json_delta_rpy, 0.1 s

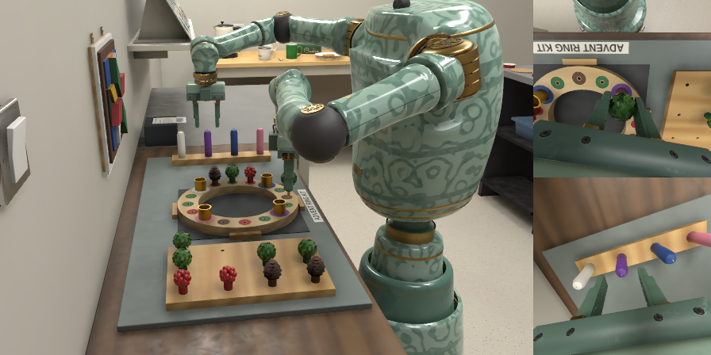R 502 -374 137, 0 0 -100, -100 8 0, 48. L 342 73 114, 0 0 -100, 23 97 0, 34. Base. Camera 564 1165 557, -14 -92 -36, -99 16 0

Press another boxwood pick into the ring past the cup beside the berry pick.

{"left": {"position": {"x": -1.0, "y": -21.4, "z": -1.7}, "grip": 0.00}}
